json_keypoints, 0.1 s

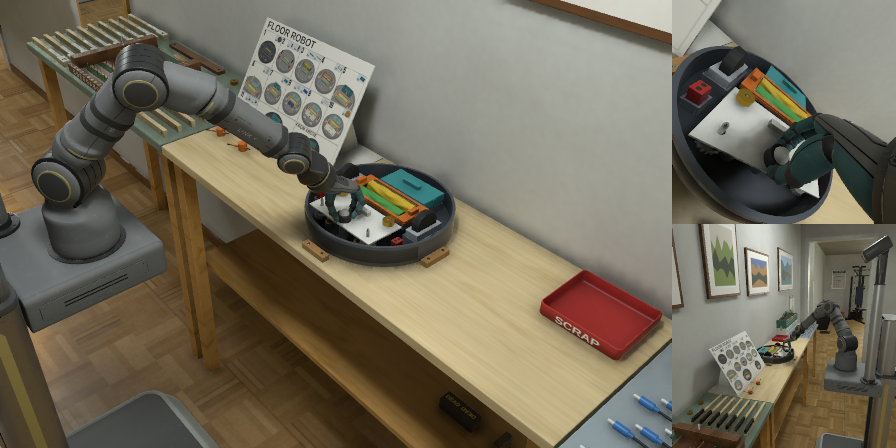R 516 -248 68, 4 0 -100, 96 -27 4, 22, tips 11 23 104, 20 58 105, 6 58 105. Base. Camera -286 -1152 922, 53 61 -59, 76 -65 1
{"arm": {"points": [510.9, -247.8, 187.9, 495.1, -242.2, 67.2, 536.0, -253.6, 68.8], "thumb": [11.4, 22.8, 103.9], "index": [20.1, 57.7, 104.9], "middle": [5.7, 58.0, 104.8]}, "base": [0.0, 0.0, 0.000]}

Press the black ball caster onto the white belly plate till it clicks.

{"arm": {"points": [510.5, -247.6, 179.6, 501.7, -243.9, 59.2, 527.7, -251.1, 60.1], "thumb": [15.5, 54.0, 90.1], "index": [17.8, 41.2, 99.6], "middle": [4.6, 41.6, 98.0]}, "base": [-0.1, 0.1, 0.000]}
